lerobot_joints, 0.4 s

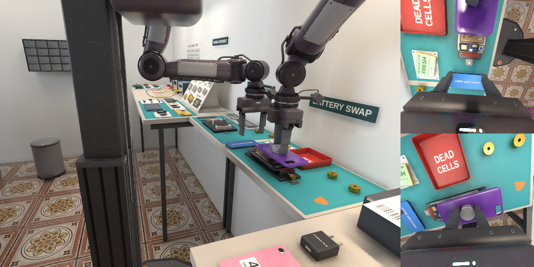R joints 68 14 -107 88 -67 -21 163, 379 -14 76, 0 0 -100, 0 -100 0, 34. L joints -17 1 -7 109 -35 -92 -38, 347 146 74, 0 0 -100, -98 -19 0, 68. Torso joints 923. Base. Camera 63 -611 321, 12 94 -31, 99 -12 2
{"right_j1.pos": 68.1, "right_j2.pos": 14.1, "right_j3.pos": -106.7, "right_j4.pos": 87.9, "right_j5.pos": -66.9, "right_j6.pos": -20.7, "right_j7.pos": 162.7, "right_grip.pos": 31, "left_j1.pos": -16.6, "left_j2.pos": 0.6, "left_j3.pos": -6.5, "left_j4.pos": 108.6, "left_j5.pos": -34.5, "left_j6.pos": -92.2, "left_j7.pos": -38.1, "left_grip.pos": 62, "t1.pos": 922.5, "forward.pos": 0.0, "left.pos": 0.0, "turn_left.pos": 0.0}

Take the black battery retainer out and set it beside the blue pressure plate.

{"right_j1.pos": 71.2, "right_j2.pos": 29.1, "right_j3.pos": -109.6, "right_j4.pos": 94.6, "right_j5.pos": -62.3, "right_j6.pos": -18.8, "right_j7.pos": 153.9, "right_grip.pos": 20, "left_j1.pos": -7.6, "left_j2.pos": 1.4, "left_j3.pos": -22.7, "left_j4.pos": 100.8, "left_j5.pos": -29.3, "left_j6.pos": -93.4, "left_j7.pos": -27.1, "left_grip.pos": 62, "t1.pos": 922.3, "forward.pos": 0.0, "left.pos": 0.1, "turn_left.pos": 0.0}
